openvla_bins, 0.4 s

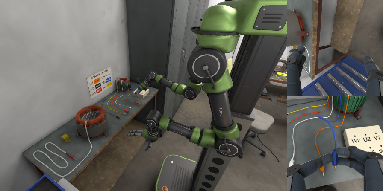R -59 -32 1330, -46 44 77, 57 -52 64, 6, tips 0 -12 128, 12 11 130, -12 11 130. L -31 288 869, -60 52 62, 71 70 10, 126, tips 0 75 145, 12 -74 147, -12 -74 147. Base. Camera 1578, 0 -85 -53

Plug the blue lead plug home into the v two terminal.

140 95 164 164 114 169 0 128 128 128 128 128 128 128 128 128 128 128 128 128 128 128 255 128 128 128 128 128 128 128 128 128 128 128 128
